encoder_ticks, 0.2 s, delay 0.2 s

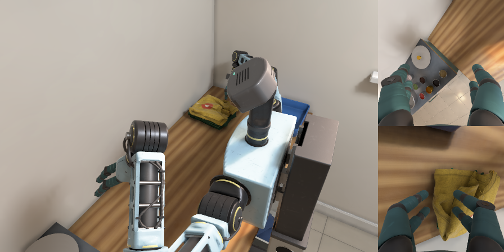R joints 78 80 -88 37 114 -97 -130, 352 -643 78, 3 39 -92, 6 92 39, 45, tips 18 -31 131, 19 30 131, -19 31 131, -19 -31 131. L joints 171 81 -108 127 120 -115 85, 298 310 402, 42 3 -91, -75 -56 -37, 112, tips 19 66 131, 19 -66 131, -19 -66 131, -19 67 131. Torso joints 623. Base. Camera -82 653 987, 37 -68 -63, -89 -45 -4
2937,2957,1052,2470,3343,939,573,45,18,-31,131,19,30,131,-19,31,131,-19,-31,131,3989,2972,824,3497,3409,738,3014,112,19,66,131,19,-66,131,-19,-66,131,-19,67,131,623,0,0,2048

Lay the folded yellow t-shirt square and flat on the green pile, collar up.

2911,2992,1049,2521,3370,973,575,45,18,-30,131,19,31,131,-19,32,131,-19,-31,131,3989,2972,824,3497,3409,738,3014,112,19,66,131,19,-66,131,-19,-66,131,-19,67,131,623,0,0,2048
